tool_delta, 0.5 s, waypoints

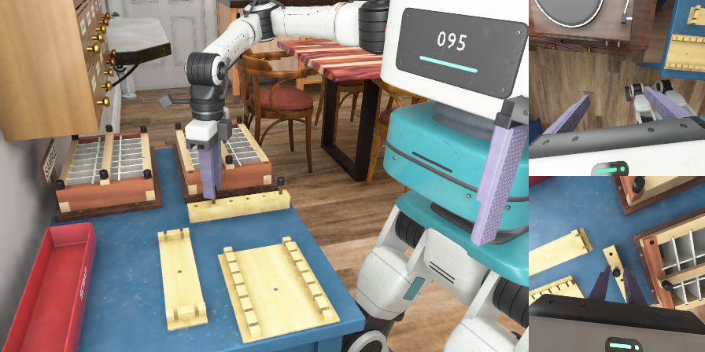R -112 450 795, 0 100 0, 24 0 97, 31. L 246 234 270, 0 100 0, -49 0 87, 128. Base. Camera 1263, 0 47 88, 100 0 0

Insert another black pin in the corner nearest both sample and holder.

R500500500500500500477 B500500500
